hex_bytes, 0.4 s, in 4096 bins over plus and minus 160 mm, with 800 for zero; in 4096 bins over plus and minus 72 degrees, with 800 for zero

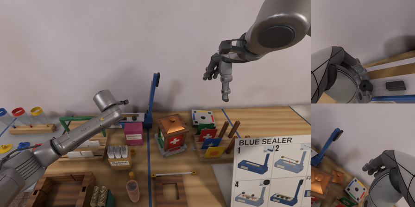R 192 258 389, 0 100 0, -10 0 100, 104, tips 9 -10 133, 25 112 135, 7 113 135, -11 113 131. L -241 583 566, 1 100 0, 44 -1 -90, 18, tips 16 -34 134, 26 -69 135, 6 -68 134, -11 -45 62. Base. Head -6 40. Camera 668, 0 65 76, 100 0 0

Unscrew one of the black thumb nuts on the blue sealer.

7F18048058008008000008008008008008008008008008008008008008108057F880280141AF477F18C984481279681D8017A98278007F97F3800800800800800
